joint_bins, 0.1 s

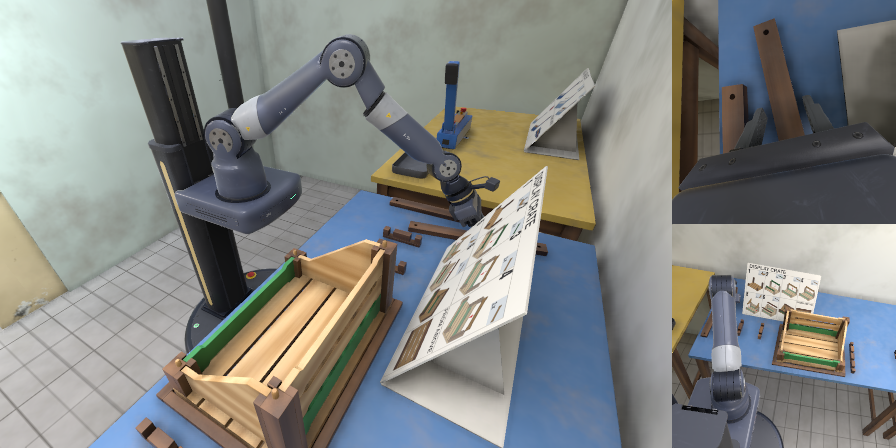R joints -16 65 63 -19 15 -155, 735 174 783, 60 8 -80, 14 -99 0, 54. Torso joints 460. Base. Camera 733 -621 1293, -41 72 -56, 88 48 -3

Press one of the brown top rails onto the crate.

128 128 128 128 128 128 126 128 128 128 128
